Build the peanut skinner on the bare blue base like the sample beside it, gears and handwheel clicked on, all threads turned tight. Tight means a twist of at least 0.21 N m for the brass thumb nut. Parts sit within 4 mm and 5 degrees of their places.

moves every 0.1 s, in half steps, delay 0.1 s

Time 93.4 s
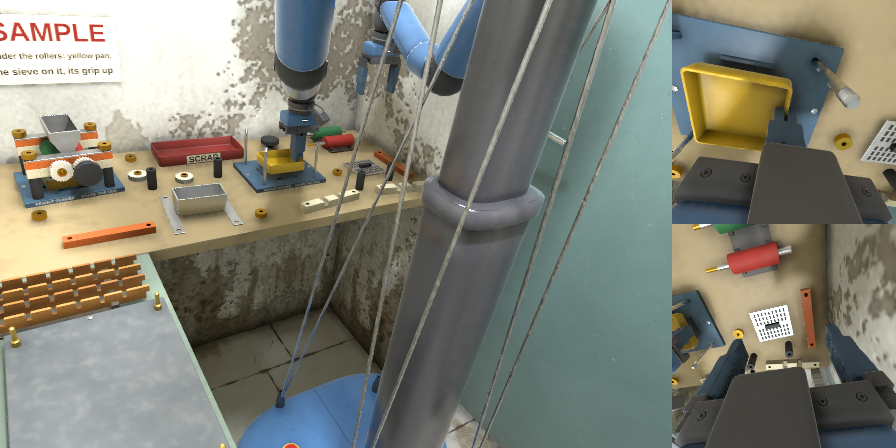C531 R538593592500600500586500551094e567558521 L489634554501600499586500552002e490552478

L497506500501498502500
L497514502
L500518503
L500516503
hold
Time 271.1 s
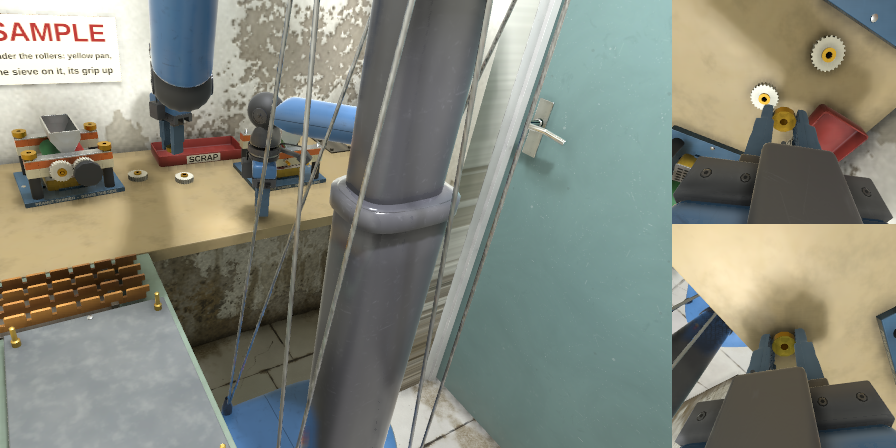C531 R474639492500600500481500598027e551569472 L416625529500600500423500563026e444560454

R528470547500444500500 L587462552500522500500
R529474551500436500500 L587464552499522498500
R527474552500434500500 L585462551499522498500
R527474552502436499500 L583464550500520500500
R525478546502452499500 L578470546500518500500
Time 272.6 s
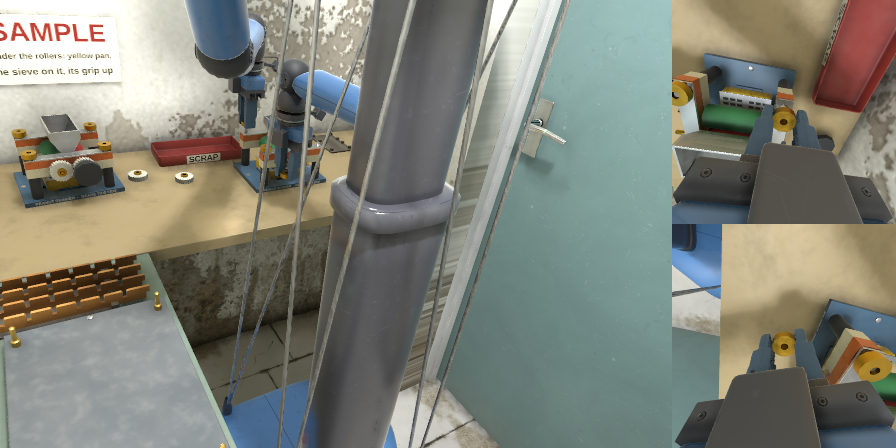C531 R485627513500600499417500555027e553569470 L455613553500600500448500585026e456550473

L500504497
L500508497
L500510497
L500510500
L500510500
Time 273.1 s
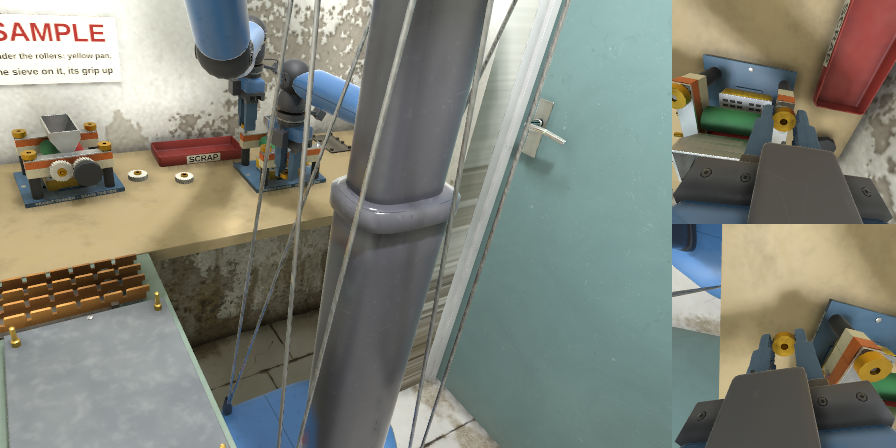C531 R485627513500600499417500555027e553569470 L455615552500600500448500585026e456550472

L500506500
hold
hold
R527486512500510500500
R554474524500520500500
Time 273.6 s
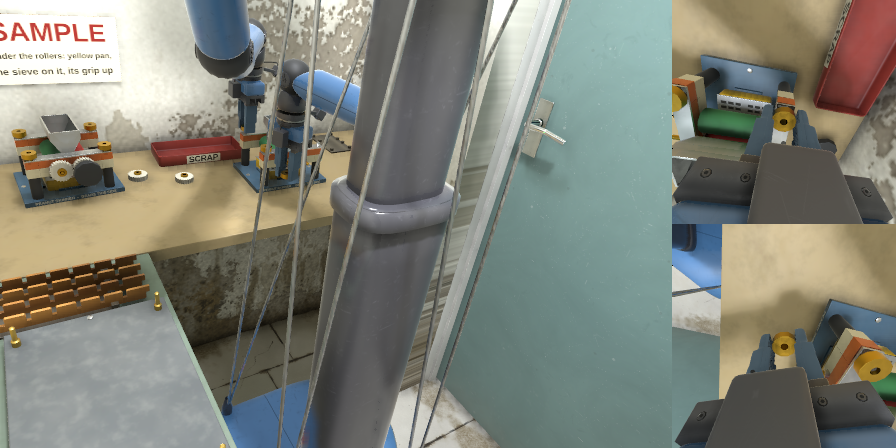C531 R486627513500600499417500556027e553569470 L455616552500600500448500585026e456550473

R566468533500526500500
R567464542502530499500
R556464547502530499500
R540466552502528499500
R523468556502522499500
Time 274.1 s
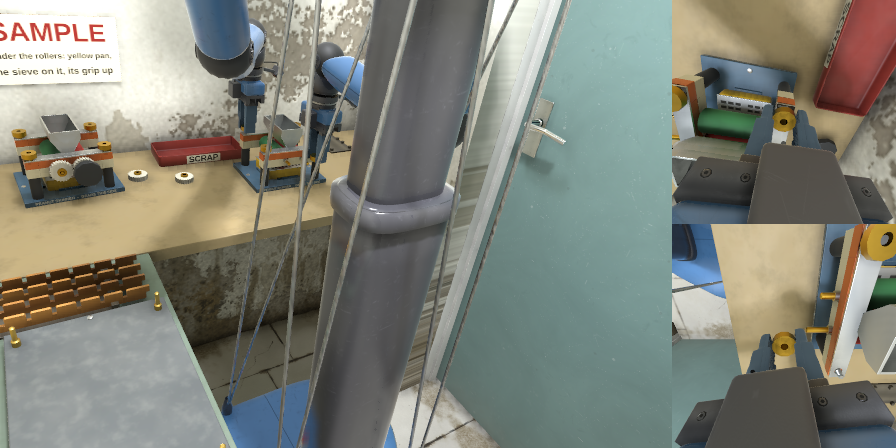C531 R502618524499600500435500576027e556569465 L455616552500600500448500585026e456550473

R507468562502518499500
R495470569500516497500
R488476573499512498500
R487496553500506500500
R494516525
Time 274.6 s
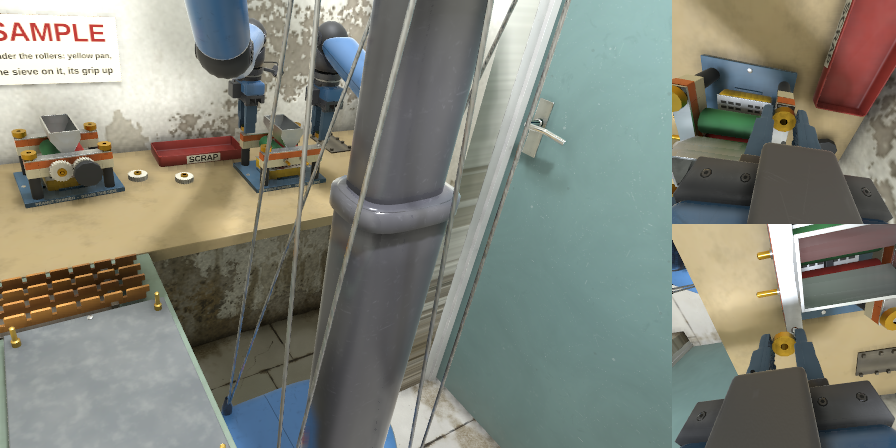C531 R502611542500600500447500585027e546569477 L455616552500600500448500585026e456550473

R499514508503502500500
R500504503
R500500500500500500500
hold
hold
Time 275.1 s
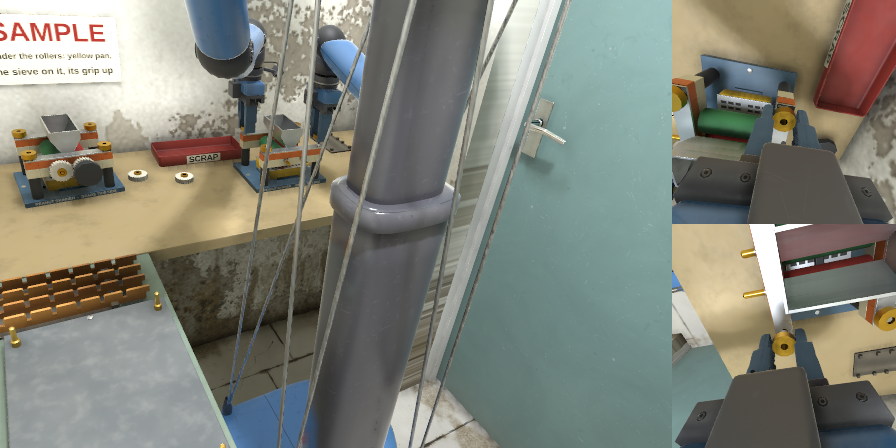C531 R502613545500600500448500585027e545569479 L455616552500600500448500585026e456550473

R500502497
R500508497
R500510500
R500510500
R500510500
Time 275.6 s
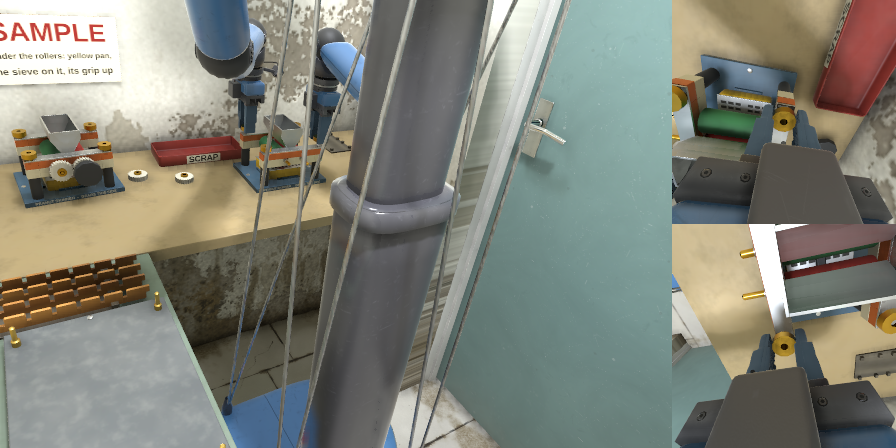C531 R502615544500600500448500585027e545569478 L455616552500600500448500585026e456550473

R500508500
R500504500
hold
hold
R500500500500542500500 L500500500500548500500
R500498500500582500500 L502498499499594498500
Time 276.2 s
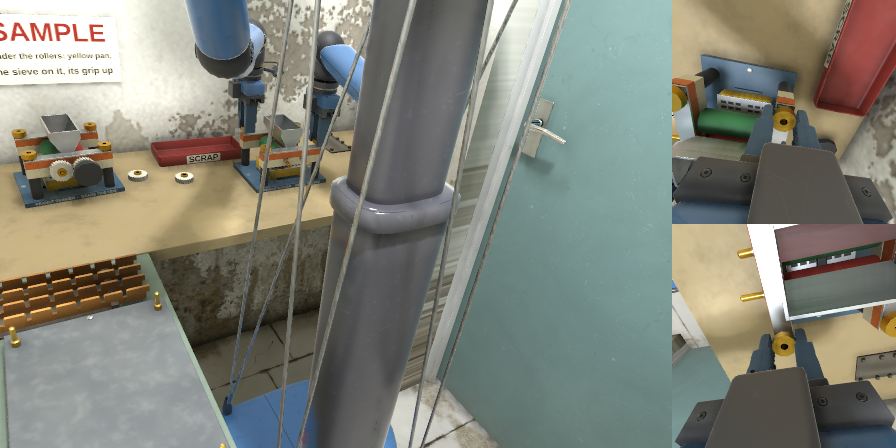C531 R502616544500600500448500585027e545569478 L455616552500600500448500585026e456550473

R500498500500594500500 L500498500500606500500
R500498500500596500500 L500498500500608500500
R500498500500598500500 L500498500499608498500
R500498500500598500500 L500498500499608498500
R500498500500596500500 L500498500500608500500
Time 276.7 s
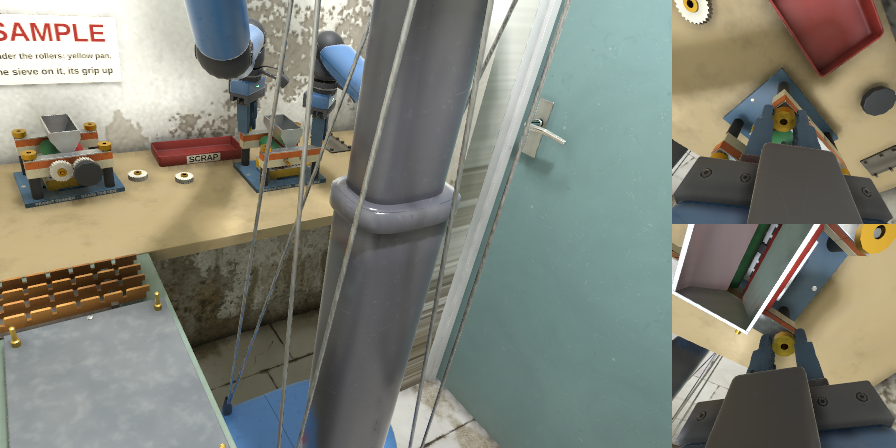C531 R502616544500600500532500595027e545569478 L455616552500600500541500591026e456550473

R500498500500596500500 L500498500500610500500
R500498500500596500500 L500498500500610500500
R500498500500596500500 L500498500500608500500
R500498500500596500500 L500498500500608500500
R500498500500596500500 L500498500500610500500
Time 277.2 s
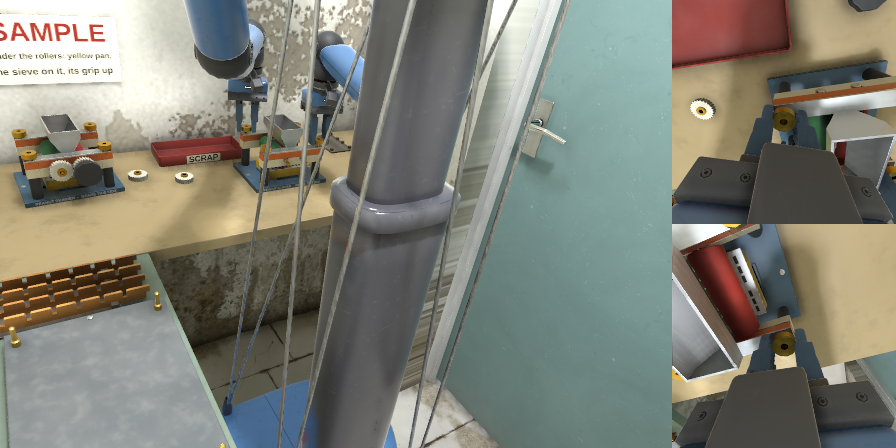C531 R502617544500600500595500532027e545569478 L455617552500600499599500510026e456550473

R500498500500596500500 L500498500500608500500
R500498500500596500500 L501498502500608500500
R500498500500596500500 L501498502499610498500
R500498500500596500500 L501498502499610498500
R500498500500596500500 L501498502500608500500
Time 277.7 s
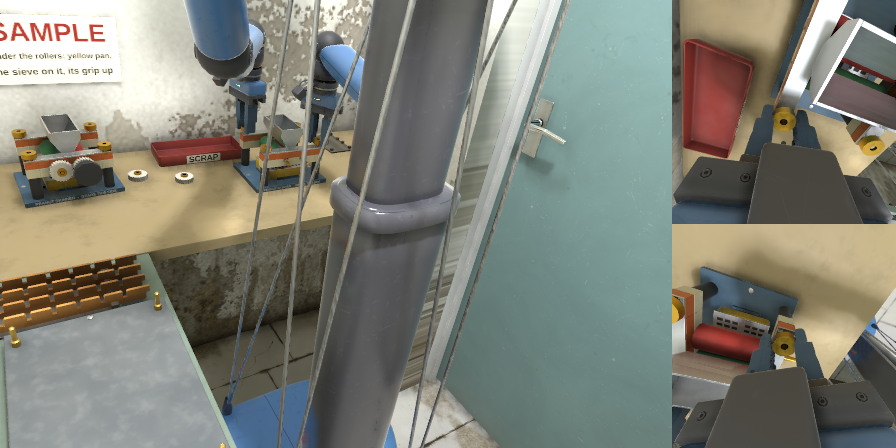C531 R502617544500600500582500443027e545569478 L455617552500600500558500419026e456550473

R500500500500596500500 L501498502500608500500
R500500500500596500500 L501498502499608498500
R500500500500596500500 L501498502499608498500
R500500500500598500500 L501498502499610498500
R500500500500596500500 L503498500500610500500
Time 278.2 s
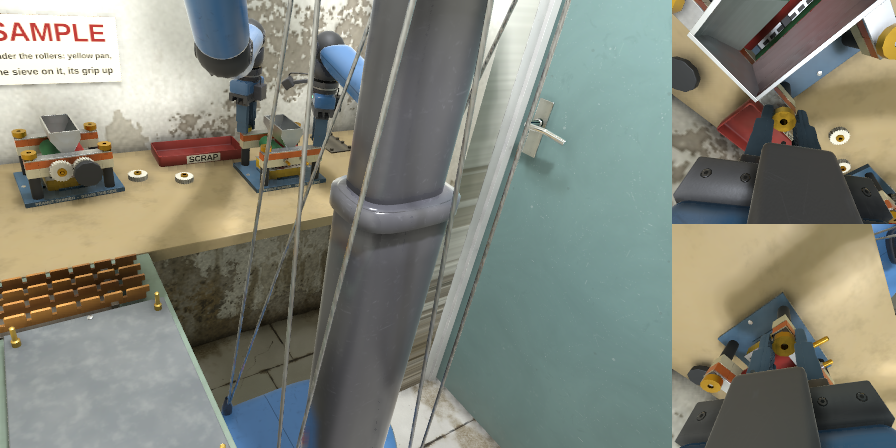C531 R502617544500600500504500400027e545569478 L455617552500600500459500409026e456550473

R500500500500596500500 L503498500500608500500
R502500499500590500510 L503498500500602500511
R500500500500556500500 L503498500500564500500
hold
R502500499500502500500
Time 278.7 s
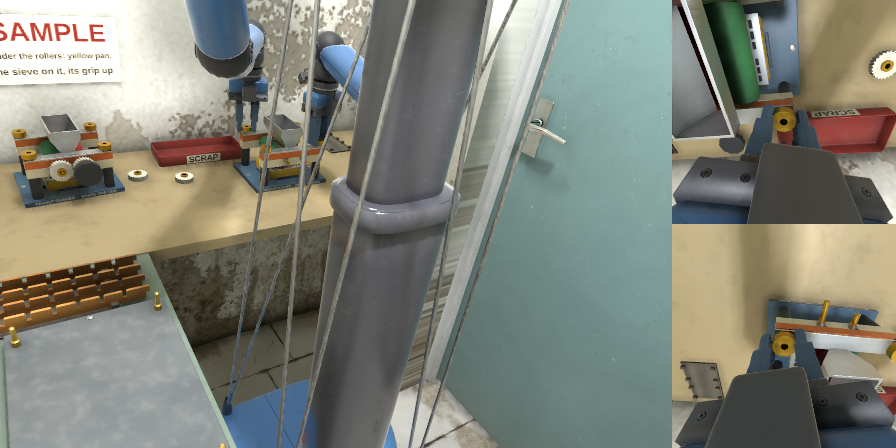C531 R502617545500600500432500427031e545569478 L455617552500600500403500476026e456550473

L500500500
hold
R500498500500492500500 L499500498500492500500
R500498500500454500500 L499500498500458500500
R500500500500414500500 L500500497500422500500
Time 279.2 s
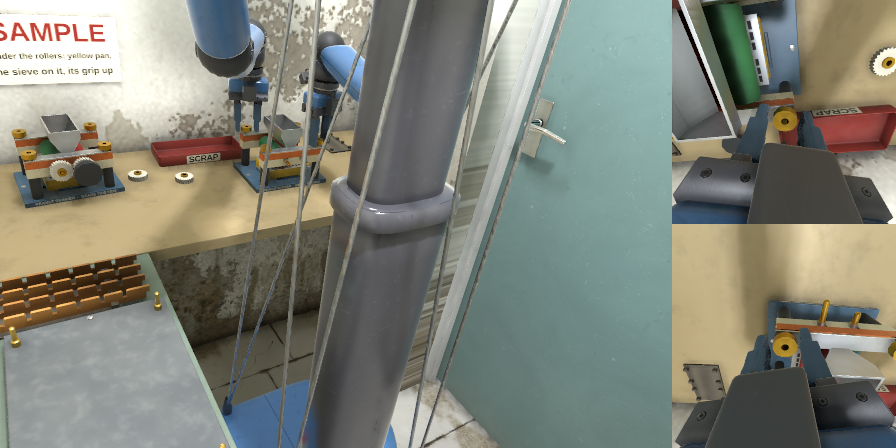C531 R502617544500600500432500426037e545569478 L455617553500600500403500474037e456550473

R500500500500398500500 L500500497500406500500
R500500500500394500500 L500500497500404500500
R500498500500392500500 L500498500500404500500
R500498500500392500500 L500498500500404500500
R499500498500394500500 L500500500500402500500
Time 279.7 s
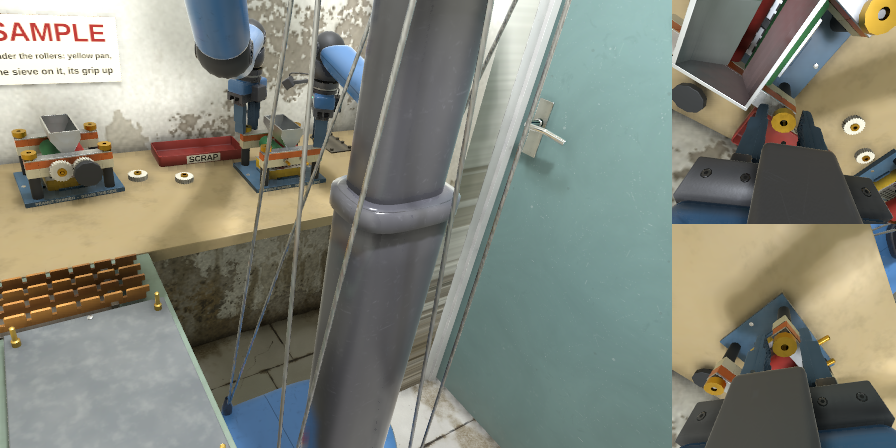C531 R502617545500600500520500402037e545569478 L455617552500600500456500410037e456550473

R499500498500394500500 L500500500500402500500
R500500500500394500500 L500500500500404500500
R500500500500394500500 L502498499500404500500
R500500500500392500500 L502498499500402500500
R502498499500392500500 L500500500500402500500
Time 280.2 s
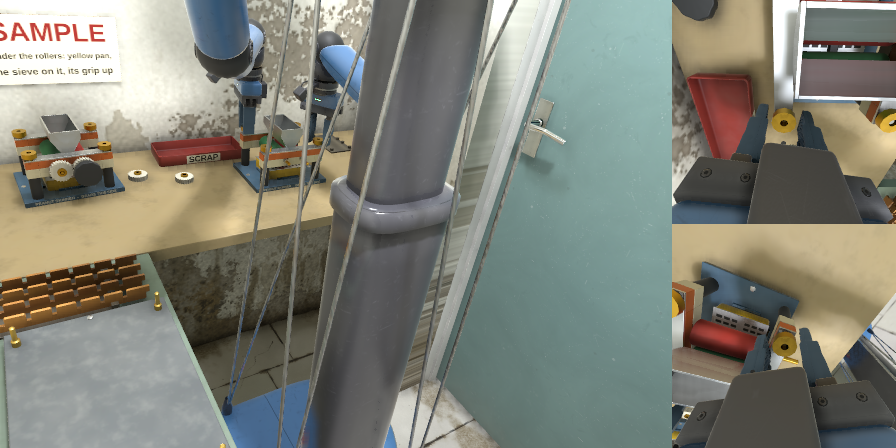C531 R502617544500600500594500466037e545569478 L455617552500600500546500411037e456550473

R502498499500394500500 L500500500500404500500
R500500500500394500500 L500500500500404500500
R500500500500394500500 L500500500500404500500
R500500500500394500500 L499500498500402500500
R500500500500392500500 L499498498500402500500
